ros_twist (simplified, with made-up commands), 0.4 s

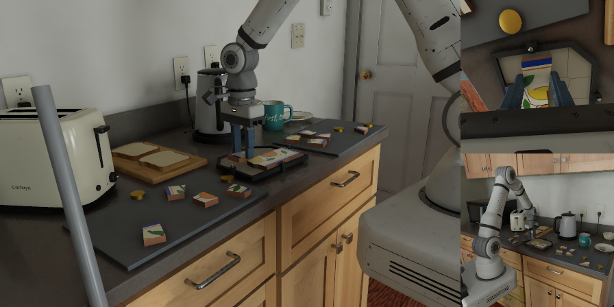R 518 142 56, 0 0 -100, 100 -1 0, 37. Base. Camera -167 722 351, 75 -59 -32, -63 -78 -4

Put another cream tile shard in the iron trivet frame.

twist: {linear: {x: 0.001, y: -0.002, z: -0.010}, angular: {x: 0.00, y: 0.00, z: -0.01}}
gripper: {position: 0.031}
cmd_vel: {linear: {x: 0.000, y: 0.000}, angular: {z: 0.000}}
